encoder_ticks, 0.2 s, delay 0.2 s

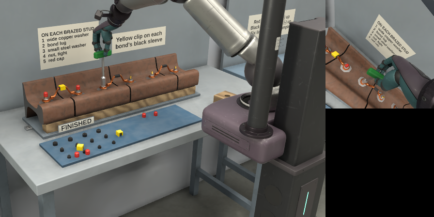R joints -46 48 -50 76 52 37 -24, 684 189 1040, 0 0 -100, 99 17 0, 14, tips 14 32 124, 23 61 125, 5 61 125, -10 43 56, -22 42 51. Torso joints 705. Base. Camera -712 1003 1539, 71 -57 -41, -61 -79 4
1528,2595,1479,2912,2637,2474,1772,14,14,32,124,23,61,125,5,61,125,-10,43,56,-22,42,51,705,0,0,2048

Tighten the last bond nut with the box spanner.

1393,2780,1210,2833,2542,2631,2364,0,18,63,111,21,45,118,5,47,119,-10,43,56,-22,42,51,707,0,0,2048
